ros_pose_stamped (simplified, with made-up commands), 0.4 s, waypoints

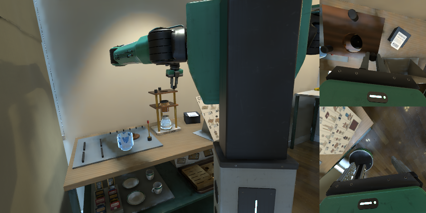R 480 -368 471, 0 0 -100, 0 -100 0, 110. L 607 259 332, 18 11 -98, 52 -86 0, 20. Base. Camera -578 164 461, 96 17 -22, 16 -98 -7
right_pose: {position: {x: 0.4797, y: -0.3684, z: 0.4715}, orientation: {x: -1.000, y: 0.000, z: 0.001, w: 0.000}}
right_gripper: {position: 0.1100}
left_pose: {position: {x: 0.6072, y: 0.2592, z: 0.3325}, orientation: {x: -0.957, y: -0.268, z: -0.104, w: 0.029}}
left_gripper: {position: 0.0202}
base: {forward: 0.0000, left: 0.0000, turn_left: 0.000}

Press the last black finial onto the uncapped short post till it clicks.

right_pose: {position: {x: 0.4796, y: -0.3678, z: 0.4715}, orientation: {x: -1.000, y: 0.000, z: 0.001, w: 0.000}}
left_pose: {position: {x: 0.6072, y: 0.2592, z: 0.3185}, orientation: {x: -0.957, y: -0.268, z: -0.108, w: 0.032}}
left_gripper: {position: 0.0002}
base: {forward: -0.0003, left: -0.0001, turn_left: 0.000}
